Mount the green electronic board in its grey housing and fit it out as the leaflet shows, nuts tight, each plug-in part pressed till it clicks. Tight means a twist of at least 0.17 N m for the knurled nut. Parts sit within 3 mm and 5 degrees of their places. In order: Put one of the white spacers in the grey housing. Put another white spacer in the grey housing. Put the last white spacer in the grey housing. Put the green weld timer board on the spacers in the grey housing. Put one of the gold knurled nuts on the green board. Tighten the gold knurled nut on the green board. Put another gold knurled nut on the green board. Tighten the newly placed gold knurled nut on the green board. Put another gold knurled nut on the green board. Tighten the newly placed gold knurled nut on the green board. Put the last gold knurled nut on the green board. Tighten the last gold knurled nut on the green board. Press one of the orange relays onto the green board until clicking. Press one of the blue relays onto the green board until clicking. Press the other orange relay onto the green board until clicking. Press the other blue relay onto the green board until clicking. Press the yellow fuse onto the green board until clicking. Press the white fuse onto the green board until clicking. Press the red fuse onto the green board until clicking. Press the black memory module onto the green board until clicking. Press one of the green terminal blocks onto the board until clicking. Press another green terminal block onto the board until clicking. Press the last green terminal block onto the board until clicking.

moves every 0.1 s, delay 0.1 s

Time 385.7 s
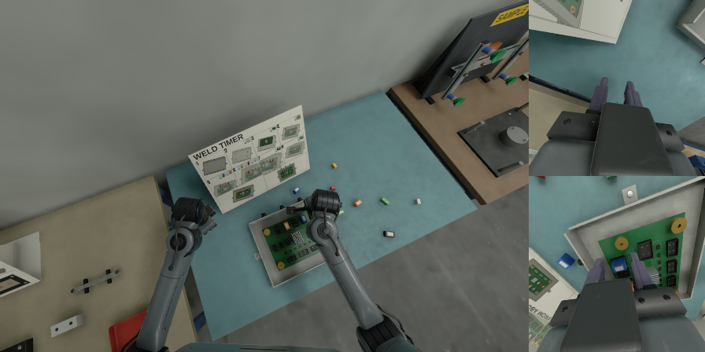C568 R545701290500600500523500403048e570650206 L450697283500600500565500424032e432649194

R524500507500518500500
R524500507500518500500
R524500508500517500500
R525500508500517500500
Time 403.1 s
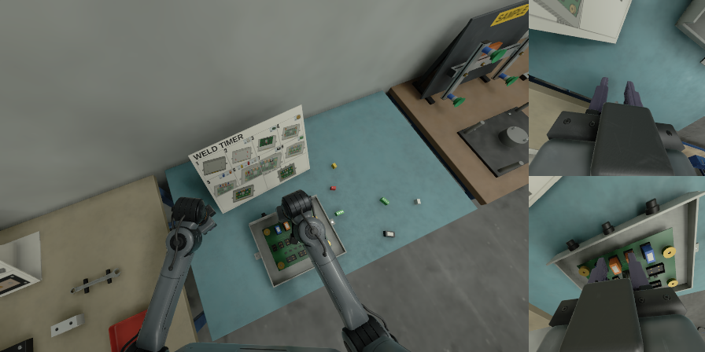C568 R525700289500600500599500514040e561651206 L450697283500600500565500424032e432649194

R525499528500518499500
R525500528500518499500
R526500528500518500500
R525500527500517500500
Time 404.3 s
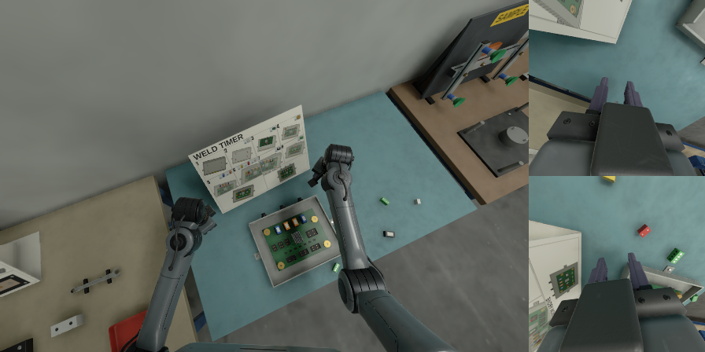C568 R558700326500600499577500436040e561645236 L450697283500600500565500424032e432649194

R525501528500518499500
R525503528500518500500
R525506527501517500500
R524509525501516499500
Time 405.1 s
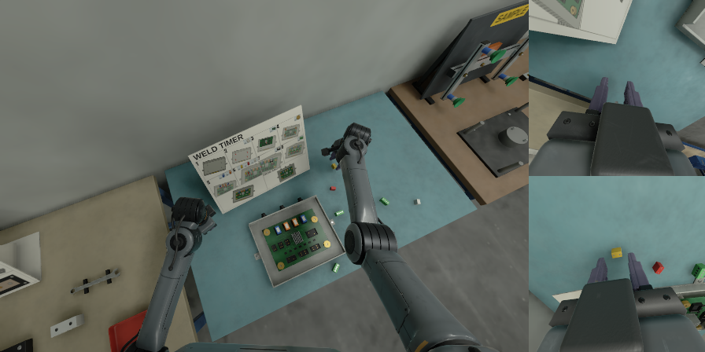C568 R577706347500600500540500408040e563631261 L450697283500600500565500424032e432649194

hold
R501500500
hold
hold
R500507500
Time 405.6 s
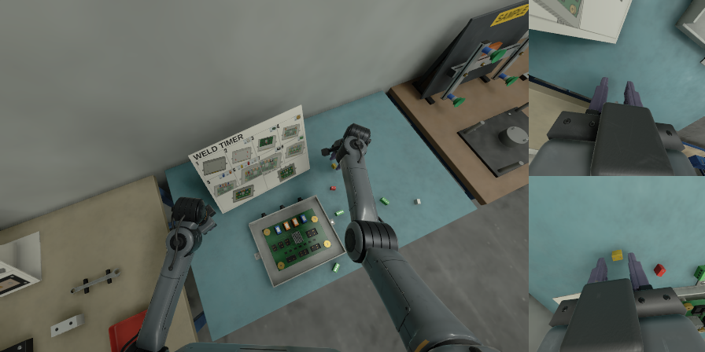C568 R578707347500600500540500408040e563631261 L450697283500600500565500424032e432649194

R500513500500500500487
R499514500500499500500
R500513500
hold
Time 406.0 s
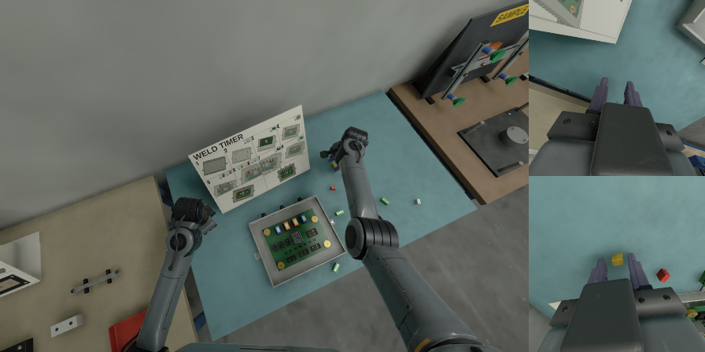C568 R578712347500600500541500409035e563629263 L450697283500600500565500424032e432649194

R500502500
R500500500
R500500500500500500482
hold
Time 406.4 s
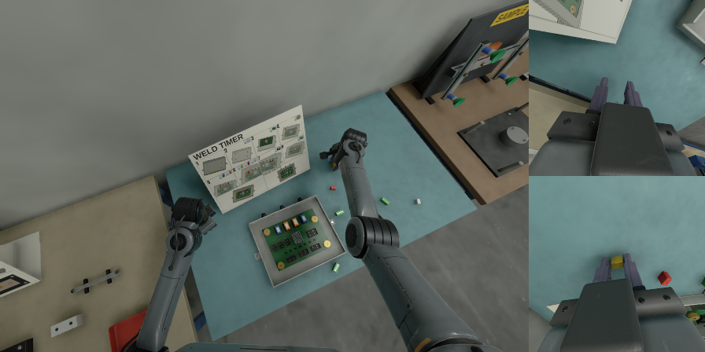C568 R578713347500600500541500409021e563629263 L450697283500600500565500424032e432649194

hold
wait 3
R499490499
R497479496
R490472486
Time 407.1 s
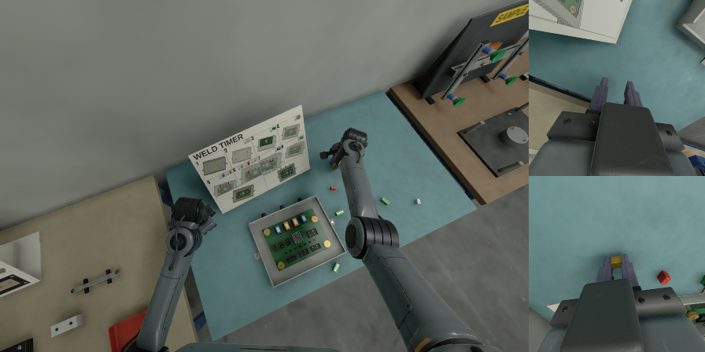C568 R578713347500600500541500409019e563630262 L450697283500600500565500424032e432649194

R482470476
R474477466
R469486461
R467493458
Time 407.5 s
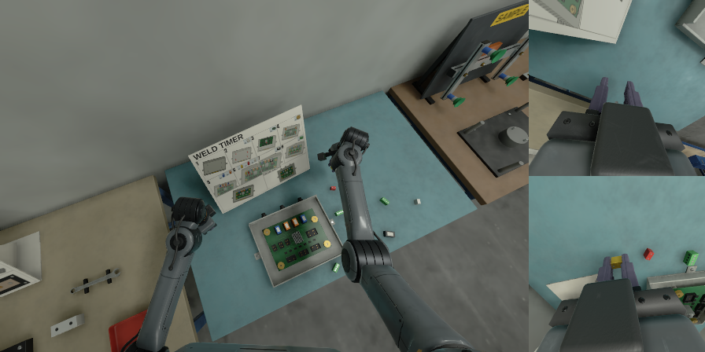C568 R571699337500600501541500409019e562640249 L450697283500600500565500424032e432649194

R467498458
R467501458499501500500
R467501458
R467501458
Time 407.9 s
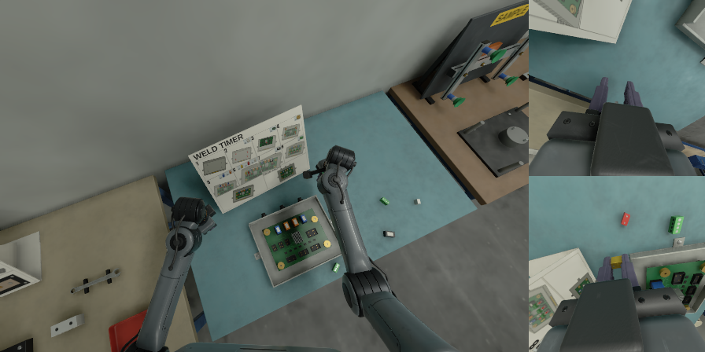C568 R556697319501600500540500408019e564647231 L450697283500600500565500424032e432649194

R468501458
R468500458
R468500458500501501500
R468501459
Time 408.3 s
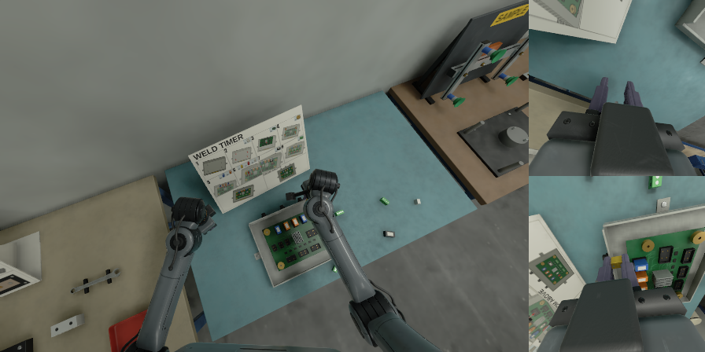C568 R543697303501600500540500408019e568650218 L450697283500600500565500424032e432649194

R467501459
R468500460
R469501460
R471502462
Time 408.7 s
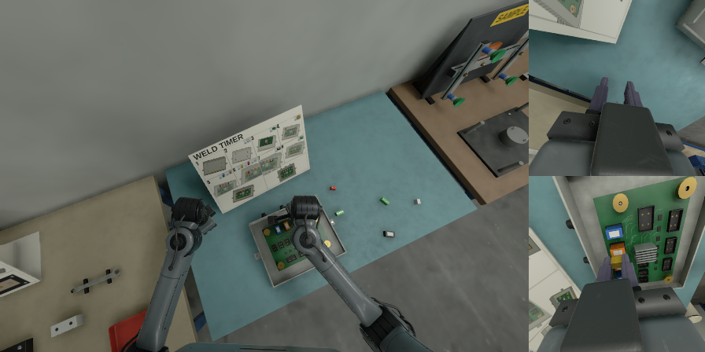C568 R527697282500600501539501408019e574650210 L450697283500600500565500424032e432649194

R473504465
R476507470
R480510475
R486512482
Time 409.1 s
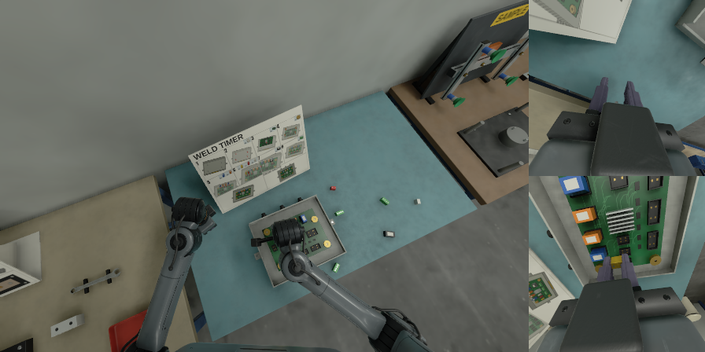C568 R515699267500600500539500408019e578649207 L450697283500600500565500424032e432649194

R492513489
R496508495
hold
R500500501
